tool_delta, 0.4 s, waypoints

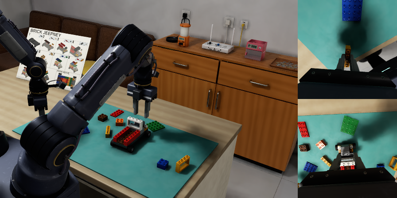R -3 607 1132, 0 100 0, 87 0 -50, 40. L -394 645 1106, 0 100 0, 32 0 -95, 15. Base. Camera 719, 2 43 90, 100 -5 0

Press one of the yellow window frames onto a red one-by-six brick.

R455603480500500509489 L607557462500499468486 B500500500
